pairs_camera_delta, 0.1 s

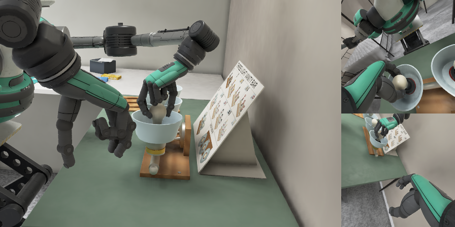R -114 57 547, -5 95 29, 75 -15 64, 62, tips 14 8 124, 23 85 125, 6 85 126, -10 40 66, -22 39 60. L -34 -4 944, -6 96 29, 96 -3 28, 33, tips 15 -20 124, 24 -69 125, 6 -68 125, -10 -43 56, -22 -42 51. Base. Camera 457, 6 -95 -30

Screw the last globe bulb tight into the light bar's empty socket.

R: position x=+0 y=-1 z=+1 grip=+1 thumb thumb_x=+0 thumb_y=+0 thumb_z=+0 index index_x=+0 index_y=+0 index_z=+0 middle middle_x=+0 middle_y=+0 middle_z=+0 ring ring_x=+0 ring_y=+0 ring_z=-1 little little_x=+1 little_y=+0 little_z=+0 | L: position x=-2 y=-1 z=+3 rotation rx=-0.1 ry=+10.8 rz=+3.9 grip=-15 thumb thumb_x=+4 thumb_y=-16 thumb_z=-3 index index_x=-2 index_y=+13 index_z=-3 middle middle_x=+0 middle_y=+8 middle_z=-2 ring ring_x=-1 ring_y=+0 ring_z=+0 little little_x=+1 little_y=+1 little_z=+1 | base forward=+0 left=+0 turn_left=+0.0
